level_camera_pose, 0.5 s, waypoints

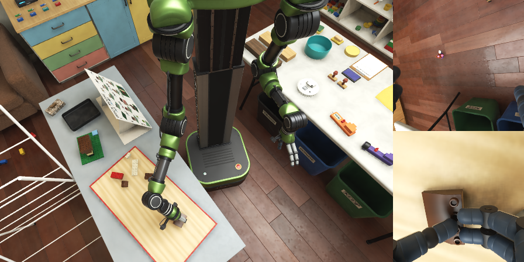R -146 1299 207, 9 99 -4, -90 10 42, 0, tips 0 -9 129, 12 8 130, -12 7 130. L 407 1155 481, 14 84 -53, -21 55 81, 126, tips 0 75 145, 12 -74 147, -12 -73 147. Base. Camera 2107, -3 88 47, 100 3 0
R464825302509599496410510542000t500500500i500500500m500500500 L602789370514584447479555581126t500500500i500500500m500500500 B500500500

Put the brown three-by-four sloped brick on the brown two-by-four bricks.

R453810308509599495416510553000t500509494i500493496m500494497
